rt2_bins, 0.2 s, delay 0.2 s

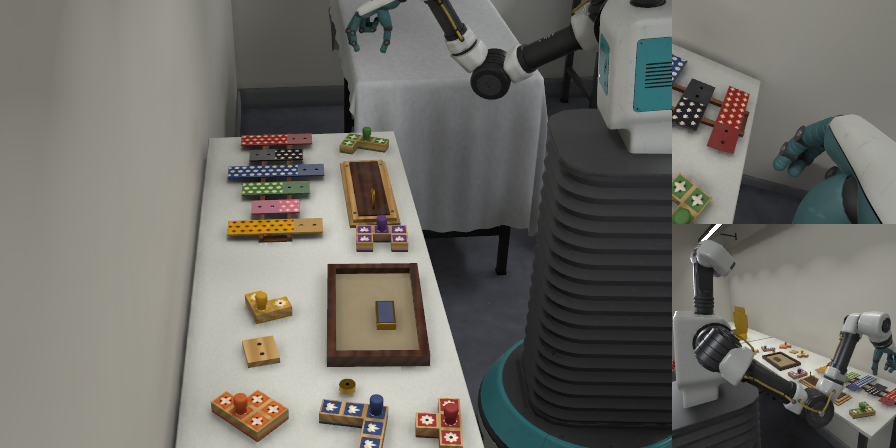R 580 -327 241, 4 12 -99, 99 -14 2, 50, tips 15 14 124, 23 77 125, 6 81 125, -10 40 66, -22 39 60. Base. Camera 554 1817 1034, 4 -85 -52, -100 -5 -1

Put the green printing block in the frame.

0 126 133 115 137 125 118 160 128 130 128 128 126 128 128 126 128 128 128 128 128 128 128 128 128 128
